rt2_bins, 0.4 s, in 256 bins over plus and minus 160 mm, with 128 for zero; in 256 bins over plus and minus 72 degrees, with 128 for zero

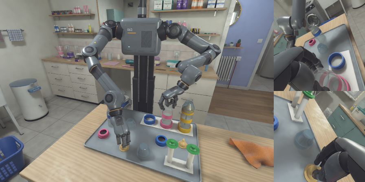R 631 26 49, 0 0 -100, 82 57 0, 11, tips 17 33 124, 25 61 125, 6 61 125, -13 40 67. L 421 225 147, 0 1 -100, -34 94 1, 44, tips 17 -14 124, 26 -74 125, 6 -75 124, -13 -42 57. Camera 1073 185 550, -88 -19 -44, -21 98 0

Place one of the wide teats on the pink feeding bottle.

0 128 128 128 128 128 128 245 128 127 128 128 122 127 128 128 128 128 128 128 128 128 128 128 128 128 178 128 128 128 128 128 128 128 128 128 128 128 128
